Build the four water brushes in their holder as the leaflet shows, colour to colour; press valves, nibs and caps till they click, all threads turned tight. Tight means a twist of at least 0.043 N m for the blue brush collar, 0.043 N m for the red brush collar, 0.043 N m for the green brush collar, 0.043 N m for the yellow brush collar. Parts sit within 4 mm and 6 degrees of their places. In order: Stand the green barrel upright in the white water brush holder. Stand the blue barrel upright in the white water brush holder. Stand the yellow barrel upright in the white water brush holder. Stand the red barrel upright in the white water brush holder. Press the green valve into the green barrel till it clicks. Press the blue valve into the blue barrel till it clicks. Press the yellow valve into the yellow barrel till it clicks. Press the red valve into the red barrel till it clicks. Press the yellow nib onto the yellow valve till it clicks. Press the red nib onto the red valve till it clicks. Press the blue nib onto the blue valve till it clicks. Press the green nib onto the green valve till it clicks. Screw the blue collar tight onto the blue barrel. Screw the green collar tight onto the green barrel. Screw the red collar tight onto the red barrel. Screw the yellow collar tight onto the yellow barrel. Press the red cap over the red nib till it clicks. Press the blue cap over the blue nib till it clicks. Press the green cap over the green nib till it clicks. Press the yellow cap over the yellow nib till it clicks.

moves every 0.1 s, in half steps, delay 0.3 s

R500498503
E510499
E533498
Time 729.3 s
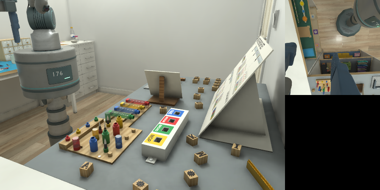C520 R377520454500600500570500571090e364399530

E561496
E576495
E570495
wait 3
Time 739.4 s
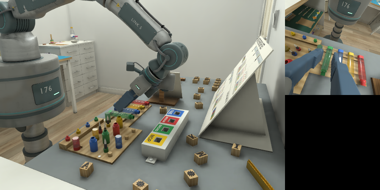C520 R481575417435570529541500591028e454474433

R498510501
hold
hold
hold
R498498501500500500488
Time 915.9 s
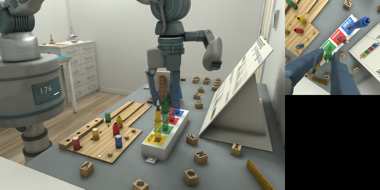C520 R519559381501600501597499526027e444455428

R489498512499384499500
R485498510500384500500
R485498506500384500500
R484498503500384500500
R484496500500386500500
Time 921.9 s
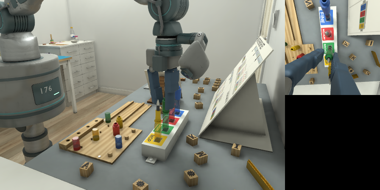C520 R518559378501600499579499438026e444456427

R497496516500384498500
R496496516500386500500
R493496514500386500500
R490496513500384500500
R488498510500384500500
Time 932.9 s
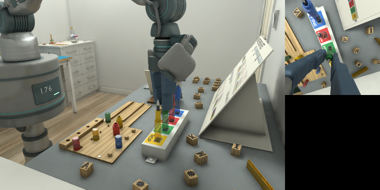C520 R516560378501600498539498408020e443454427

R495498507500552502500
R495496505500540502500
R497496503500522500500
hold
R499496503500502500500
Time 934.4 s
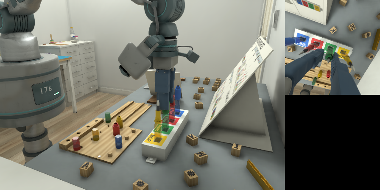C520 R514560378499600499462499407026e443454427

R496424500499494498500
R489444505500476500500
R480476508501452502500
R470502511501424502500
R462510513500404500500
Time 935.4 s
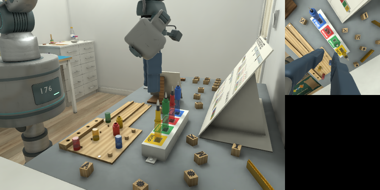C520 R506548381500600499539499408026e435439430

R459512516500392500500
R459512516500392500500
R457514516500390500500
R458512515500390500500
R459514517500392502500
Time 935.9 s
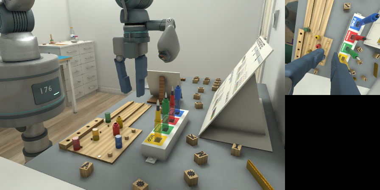C520 R495552385500600500598500480026e431433432

R460516516499392502500
R461526516500396500500
R467548513500414500500
R475568509500438500500
R487564506500468500500
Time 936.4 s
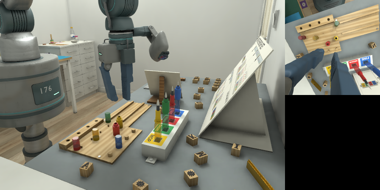C520 R485557388500600500572500569026e427429432

R495544503500488500500
R497518504
hold
hold
hold
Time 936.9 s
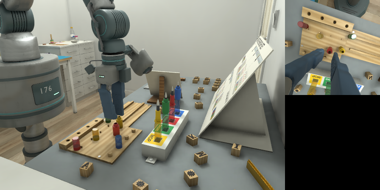C520 R481571390500600500541500591026e430435429

R501504502500502500500
R503512501
R502526504
R501534502
R498536501
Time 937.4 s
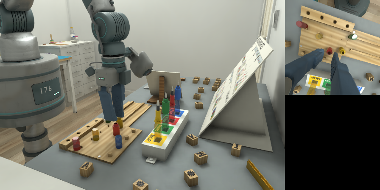C520 R481572390500600500542500591026e431436429

R497532499
R497520499
R498510501
R500502500
hold
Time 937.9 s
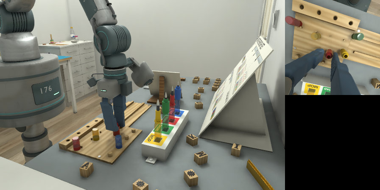C520 R481580390500600500542500591026e434441426

hold
hold
R499496503500500500490
hold
hold
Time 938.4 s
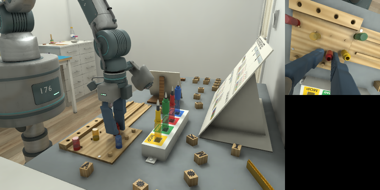C520 R481581389500600500542500591026e434442426

hold
R499488503
R499472503500500500494
R499444503
R499416503
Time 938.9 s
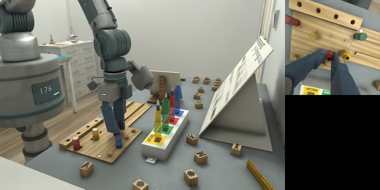C520 R481581389500600500542500591020e434441426

R504394505500484500500
R515386508500458500500
R529398511498430501500
R540422514499406503500
R547450512498392502500
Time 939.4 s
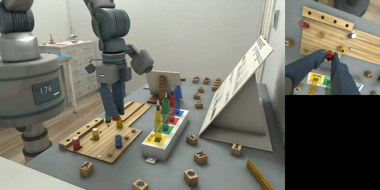C520 R482566389501600500539500592020e429432430

R550472511500386502500
R549482509500386502500
R549486509500386500500
R550484506500386500500
R549486503500386500500
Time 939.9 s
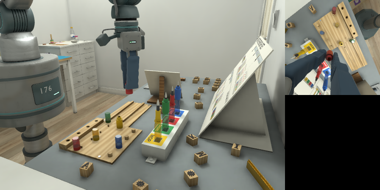C520 R493548392499600499450500587020e430429436

R553486503498386501500
R555486504498386501500
R557484502500386500500
R558484501500388500500
R549490500500404500500
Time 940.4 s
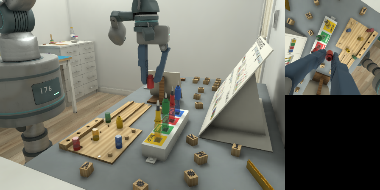C520 R505545393499600500401499514020e435434437

R535498501498434499500
R517514500498464499500
R506534500498484499500
R499544501
R499536501500500500500
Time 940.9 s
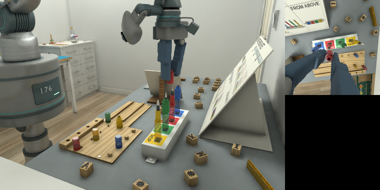C520 R519543393499600499427498431020e442444437

R499518501
R499506501
hold
hold
hold
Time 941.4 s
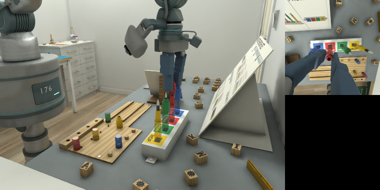C520 R520552393499600499430498428020e444447436

hold
hold
R497496500
hold
hold
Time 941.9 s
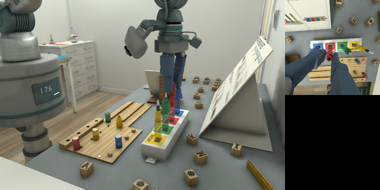C520 R520552393499600499430498429020e444447436

hold
hold
R500498503
R500502503
R499506504
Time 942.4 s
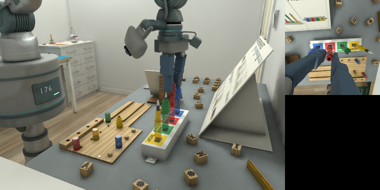C520 R520552392499600499430498429020e444447436

R497508503
R497508503
R499508501
R499510501
R499510501
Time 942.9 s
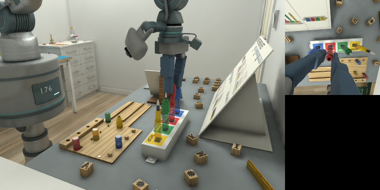C520 R520553393499600499430498429020e445448436

R497510500
R497508500
R499508501
R499508501
R499508501
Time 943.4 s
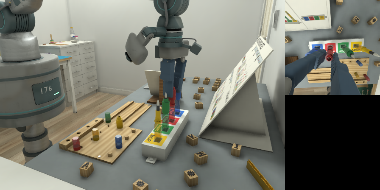C520 R520557393499600499430498429020e445450435

R497508503
R499498501
hold
R499498501
hold
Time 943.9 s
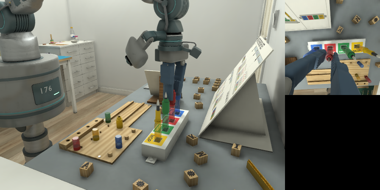C520 R520558393499600499430498429020e446451435

hold
hold
R494498503500528500500
R493498507500558500500
R494498510500586500500
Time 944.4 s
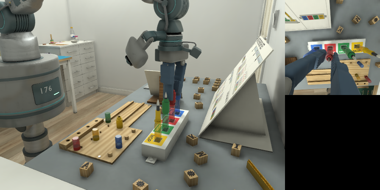C520 R520558393499600499430498429020e446451435

R495498511502602501500
R497498512502612501500
R499498512502614500500
R502500510502614500500
R504498510502610502500
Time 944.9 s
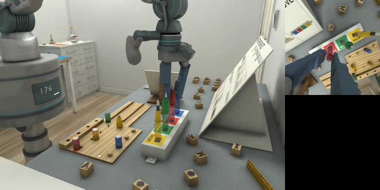C520 R520558394499600499403499475020e445450435

R503498507503586501500
R502500506500558500500
R500498503500542500500
R500498503501538501500
R500498503502538501500
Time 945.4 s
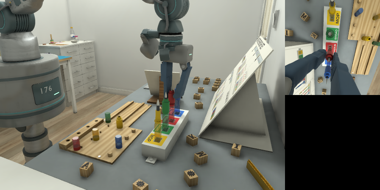C520 R521558396499600501426498567020e446450436

R500500503500542500500
R503500502500566500500
R506500501502594501500
R508500501502612501500
R508500499500616500500
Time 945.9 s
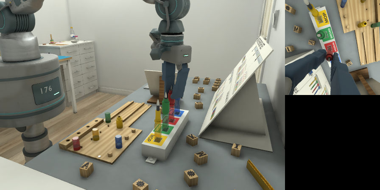C520 R522558397499600501456499590020e446451436

R506500496500614498500
R505500495500610498500
R502500495502584499500
R499500496500558500500
R500500497500542500500
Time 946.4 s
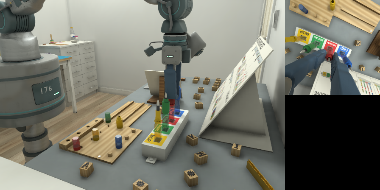C520 R524558396501600502549498587020e447452436

R498498499500538500500
R498498499500536500500
R498498496500542500500
R498500495500568500500
R497500492500596500500
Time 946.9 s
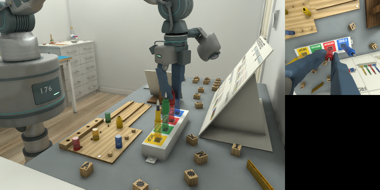C520 R525559395502600502583498556020e447453435

R496500491499612502500
R493500491500614502500
R491500493500614502500
R489500493500614500500
R488500495501614502500
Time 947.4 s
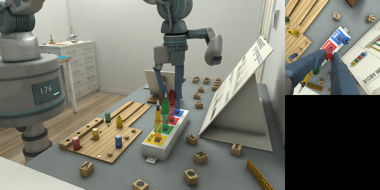C520 R525559393502600500598498482020e447453434

R487500498501614502500
R487500500500616503500
R486498502501612503500
R487498503499598502500
R490498503500580500500
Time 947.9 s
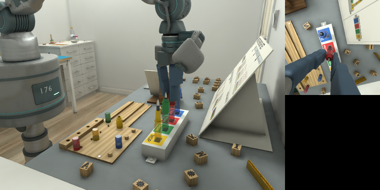C520 R523559391502600499537498407020e446452434

R492498505500548500500
hold
hold
R498498501
R498498501501500502510
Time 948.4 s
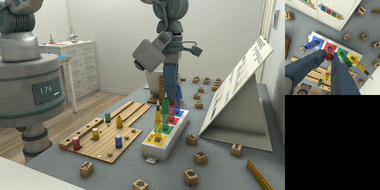C520 R521559392500600498470498404020e445450435

R498498501501500502506
R498498501500496500500
R499498498500480500500
R501496496500460500500
R505498495500428500500
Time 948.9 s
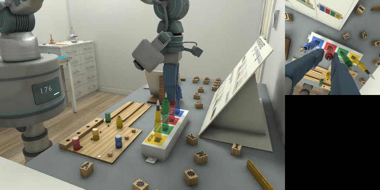C520 R521559392500600499470499404030e446451434

R509496496498402498500
R512498502498388498500
R511496506498384498500
R510498508500384500500
R511496509500384500500
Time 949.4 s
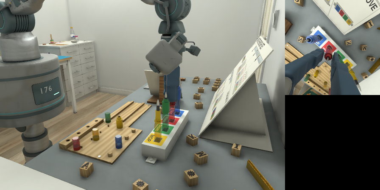C520 R522559390500600499517499401026e446453434

R509498511499384499500
R505498514499384498500
R502496514499384498500
R499496516500386500500
R496498516500386500500
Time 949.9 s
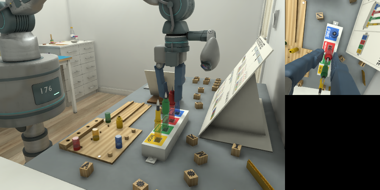C520 R525559392501600500593499464026e447455434

R493498515500384500500
R491498511500384500500
R490496510500384500500
R488496511500386500500
R486496508500386500500
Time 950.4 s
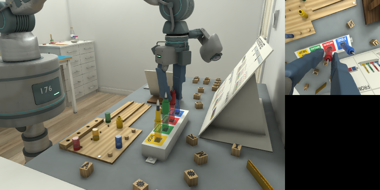C520 R525559395501600501579499561026e448454436

R485496505500384500500
R484498502500384500500
R484498499500384500500
R485498495500386500500
R490496493500396500500
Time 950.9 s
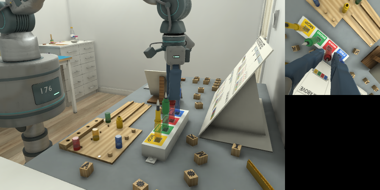C520 R522559397499600502479498598026e447451436

R492498494500412500500
R496498495500448500500
R497498499500480500500
hold
hold
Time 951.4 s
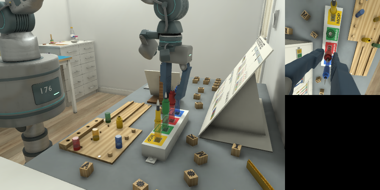C520 R520559396498600501411498545026e446450436

R499496503498502501490
R499498503498506501500
R502498504500528500500
R502498504500556500500
R505498504500586500500
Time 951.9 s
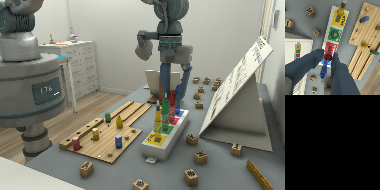C520 R520559396498600501410498543026e446450436

R508498507500604500500
R509498505501612499494
R508498503501614498500
R507498498501614498500
R507498497500614500500
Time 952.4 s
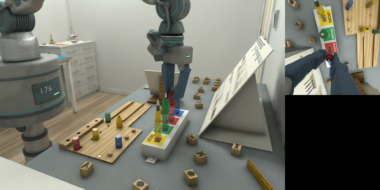C520 R522559397498600501454498589020e447452436

R506498496500616500500
R505498495500610500500
R503498496500584500500
R500498497500556500500
R499498499500542500500
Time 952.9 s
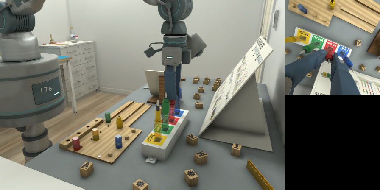C520 R524559396501600502551498586019e447453435

R498498499500538500500
R500498497500538500500
R499498497500542500500
R498498495500568500500
R497498492500596500500
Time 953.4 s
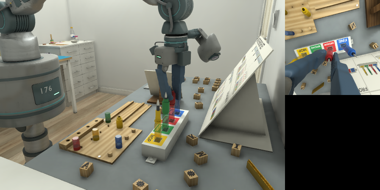C520 R525559395502600502585498553019e447454435

R494498490500610500500
R493498491498614502500
R491498493498614502500
R490498495501614502500
R488498495500614500500
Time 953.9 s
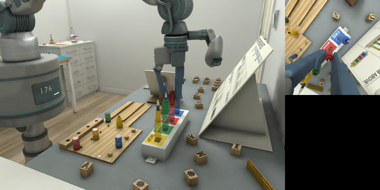C520 R525559393502600501598498482019e447453434

R487498498500610500500
R490498500499584502500
R493498501501556503500
R495498503502542501500
R494498501500538500500
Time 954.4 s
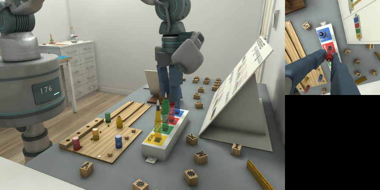C520 R522559391502600498539498408019e446452434

R494498501500538500500
R494498501500540500500
R492498504500552500500
R492498504500560500500
R494498503500542500500
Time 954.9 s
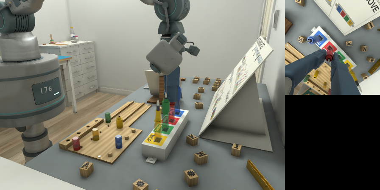C520 R522559391500600498502498400019e446452434

R496498501501518502500
hold
hold
R496496501498498501510
R496496501498494501507
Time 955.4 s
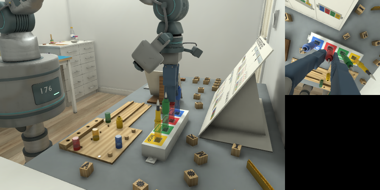C520 R521559392500600499469499405019e446452434

R499496498498480501500
R500498494500460500500
R505498495500428500500
R510498498500402498500
R512496501498388498500
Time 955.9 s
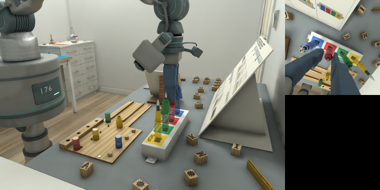C520 R521559391499600498478498402026e446452434

R512496504498384500500
R510496508498384499500
R510496511500384500500
R507498512500384500500
R506498513500384500500
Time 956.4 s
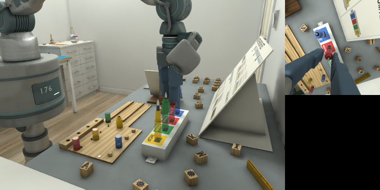C520 R524559391501600498563498422026e447454434

R502498514499384498500
R499496516500384498500
R496496516500384500500
R495498515500384500500
R492498512500386500500
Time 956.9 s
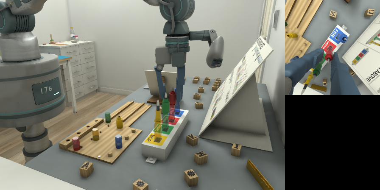C520 R525559394502600500599498514026e448454435

R489496512500386500500
R487496509500384500500
R485498507500384500500
R484498503500384500500
R484496502500384500500
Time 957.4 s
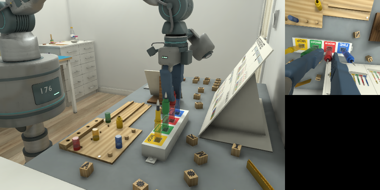C520 R524559397500600501540499592026e447452436

R484496499500384500500
R487498496498388499500
R489498494497396501500
R492498494499412502500
R496496495501446502500
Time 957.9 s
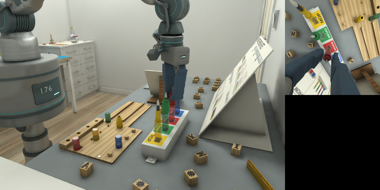C520 R521559397499600501451498587026e446450436

hold
hold
hold
R499498503499502498489
R501498502499506498500
